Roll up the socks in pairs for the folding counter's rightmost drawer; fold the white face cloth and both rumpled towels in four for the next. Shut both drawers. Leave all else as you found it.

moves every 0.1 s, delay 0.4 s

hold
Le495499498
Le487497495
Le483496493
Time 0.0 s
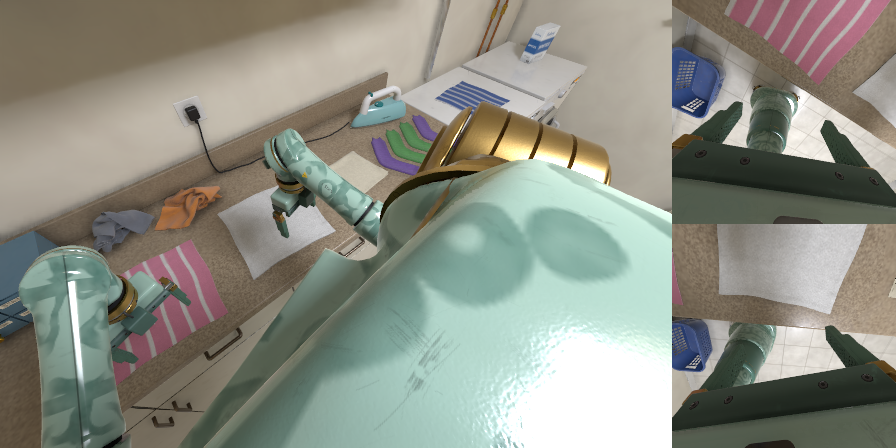C554 R476642358501600500552499586110e533608317 L417634286501600500552500585110e440599220 E441554

R500499499
hold
L501499500
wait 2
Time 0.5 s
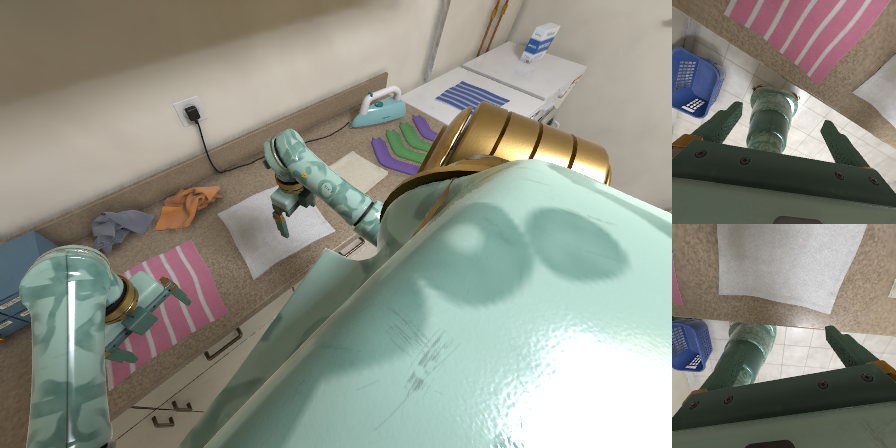C554 R476642358501600500552499586110e533608317 L417634286500600499552500585110e435598218 E441554

hold
B500497496
B499490487
B498481475
B497472465
B496466456
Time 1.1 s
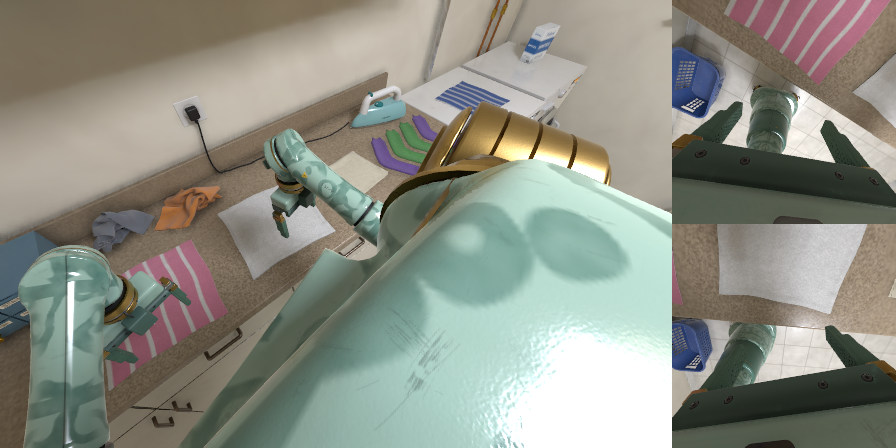C554 R476642357501600500552499586110e533608318 L417634286501600500552500585110e435598219 E441554

B496461450
B496459447
B495460448
B495462451
B496467458
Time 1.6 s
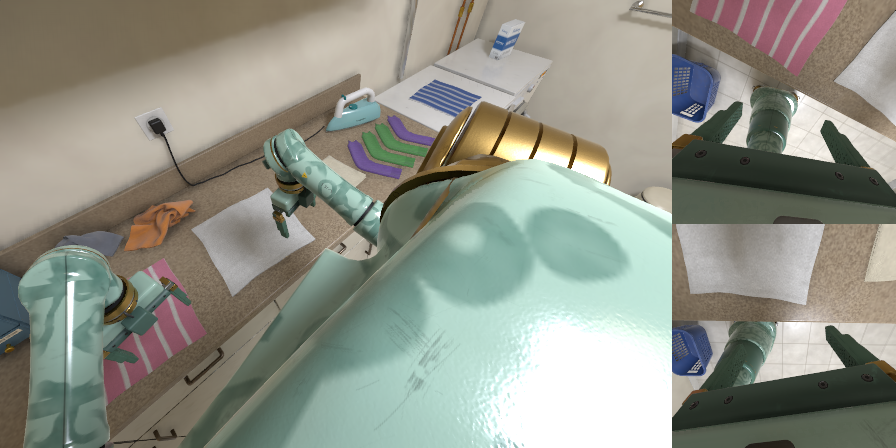C554 R476642357501600500552499586110e536608318 L417634286501600500552500585110e436598221 E441554

B498474467
B499483478
hold
B500497498
B500495500
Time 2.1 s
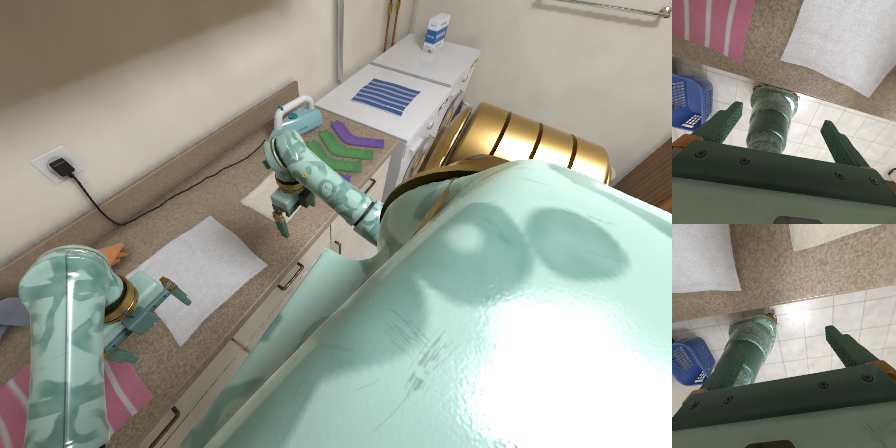C554 R476642357500600500552500586110e533608317 L416634285500600499552500585110e434598219 E441554

B501491500
B502488501
B503484501
B503480500
B504477500
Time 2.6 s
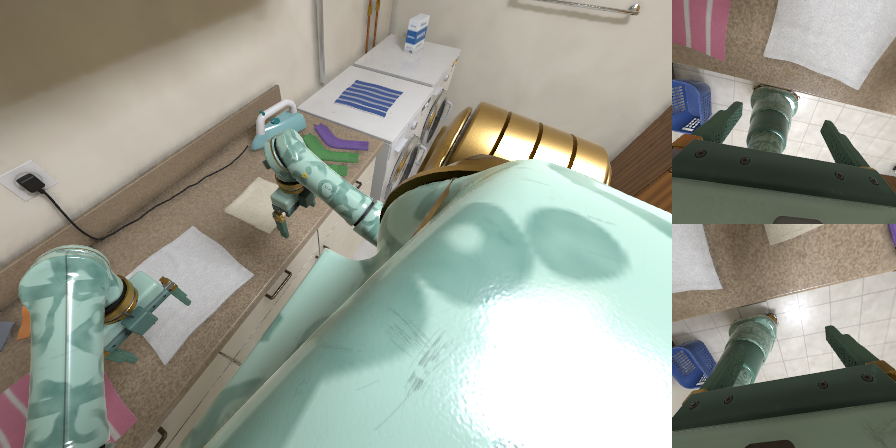C554 R477642358501600501552499586110e533608319 L417634286501600500552500585110e436598220 E441554

B504474500
B504470500
B505467500
B506464500
B506461500
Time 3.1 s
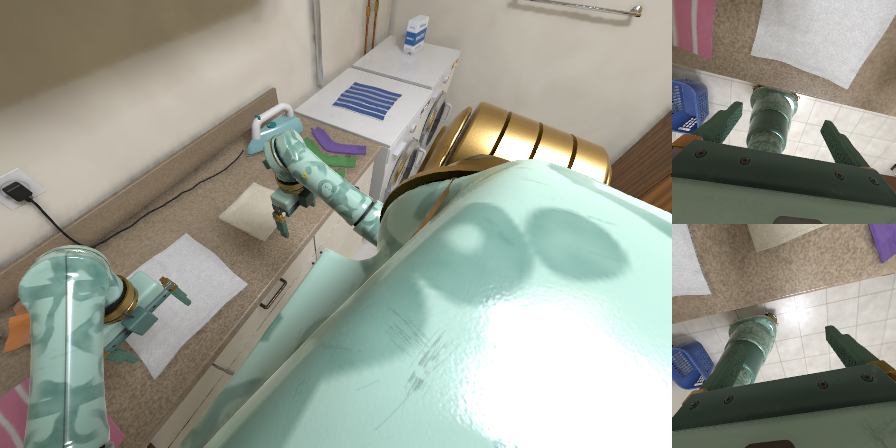C554 R476642358501600501552499586110e533608319 L417634286501600500552500585110e435598220 E441554

B506458500
B507456500
B507453499
B507451499
B508449500
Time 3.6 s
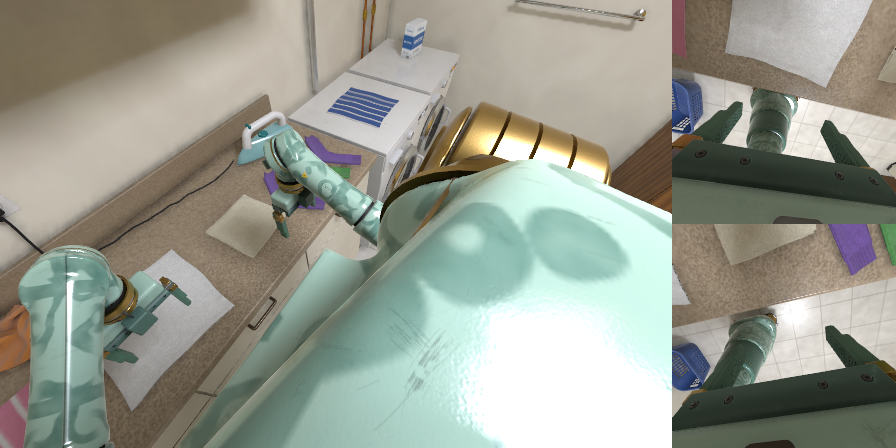C554 R476642358501600500552499586110e534608320 L417634286501600500552500585110e436598221 E441554

B508448500
B508447500
B508446500
B509444500
B509443500
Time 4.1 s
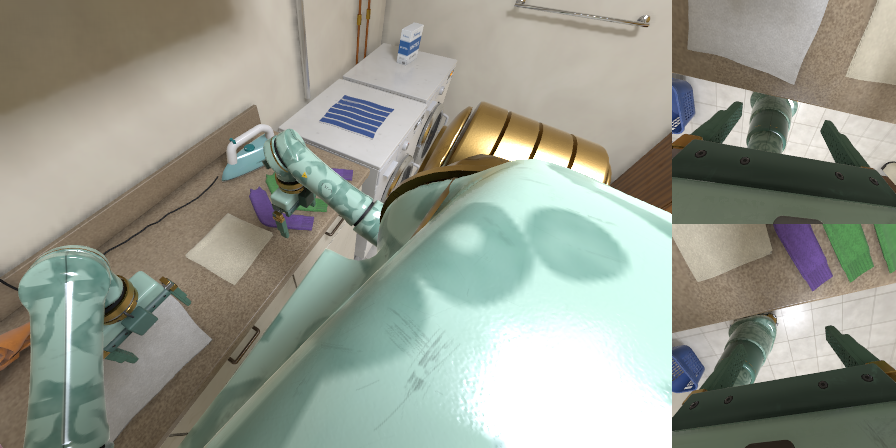C554 R476642358501600500552499586110e534608320 L417634286501600500552500585110e436598221 E441554

B509443500
B508444500
B508444499
B509444499
B509444500
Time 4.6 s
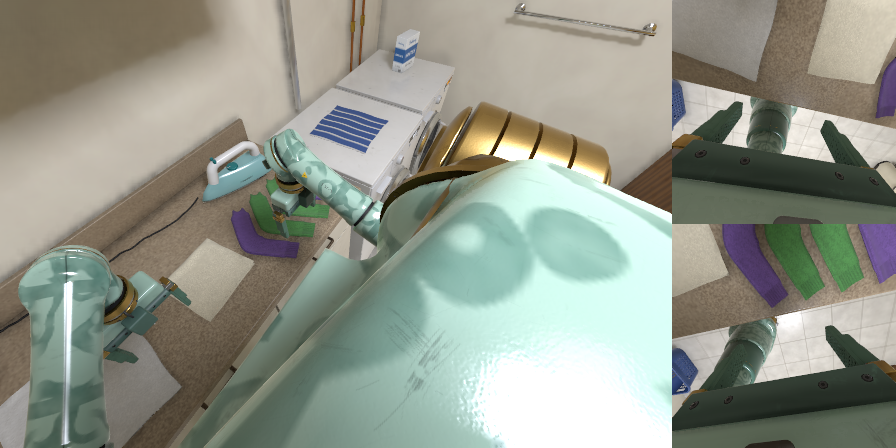C554 R476642357501600500552499586110e534608320 L417634286501600500552500585110e436598221 E441554

B508445500
B508446500
B508448500
B508449500
B507451500
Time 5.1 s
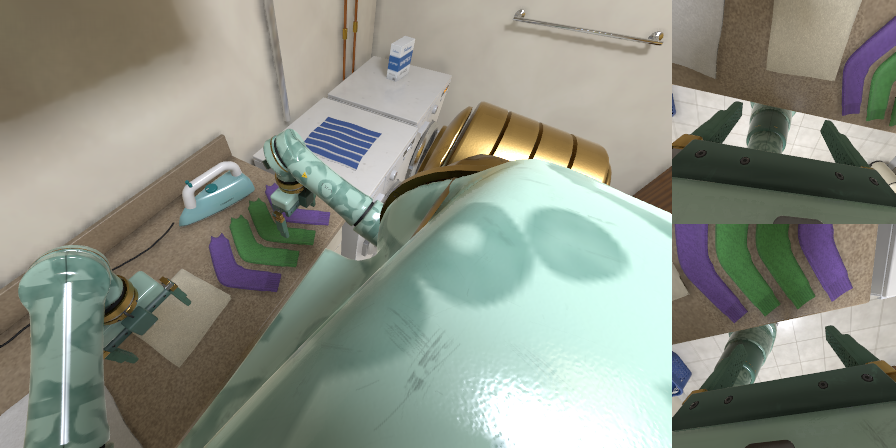C554 R476642357501600500552499586110e534608320 L417634286501600500552500585110e436598221 E441554

B507453500
B507455500
B507457500
B506460500
B505463500
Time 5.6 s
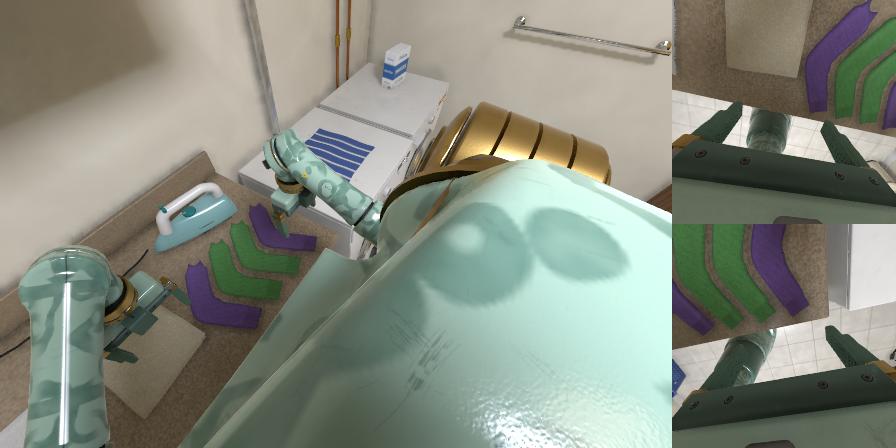C554 R476642357501600500552499586110e534608319 L417634286501600500552500585110e436598221 E441554

B505467499
B505469499
B504472500
B504476500
B503480500
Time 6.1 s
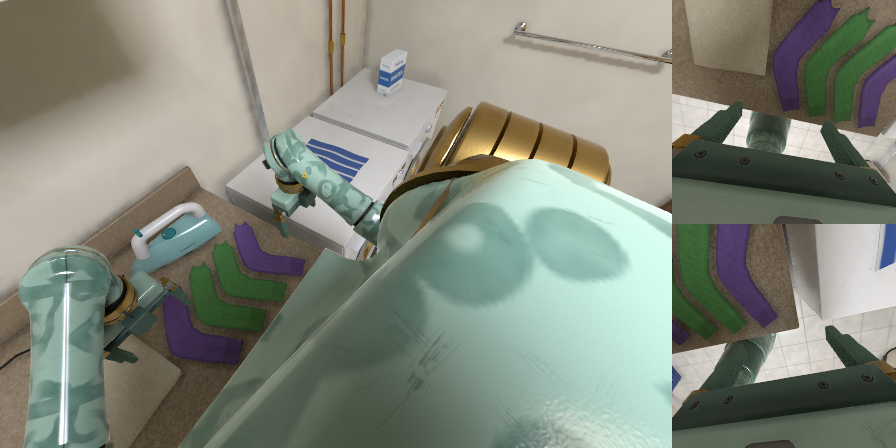C554 R476642357501600500552499586110e533608318 L417634286501600500552500585110e435598220 E441554

B503483500
B502486500
B501490500
B501494500
hold
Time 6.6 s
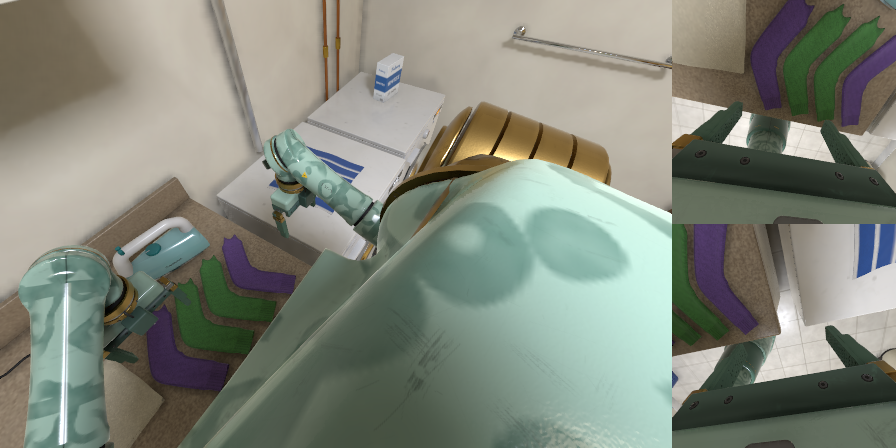C554 R476642357501600500552499586110e533608318 L417634286501600499552500585110e435598219 E441554

hold
hold
hold
hold
E503500
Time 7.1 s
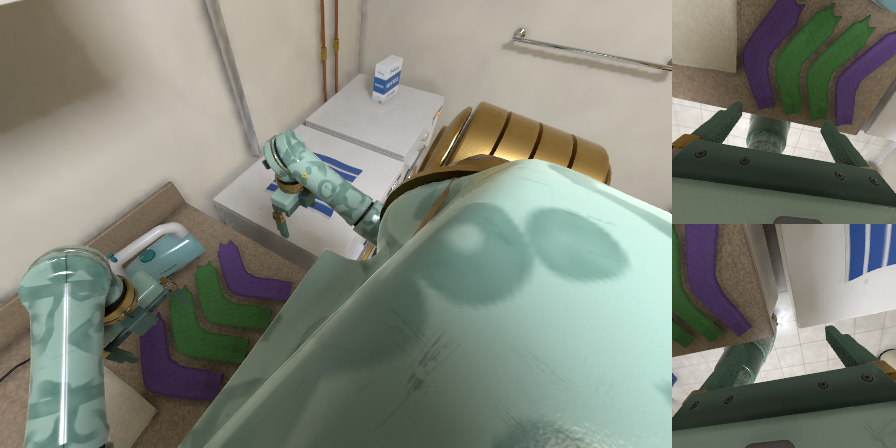C554 R476642357501600500552499586110e532608317 L417634286501600500552500585110e435598218 E441554

E519501
E547504
E582506
E613509
E635510
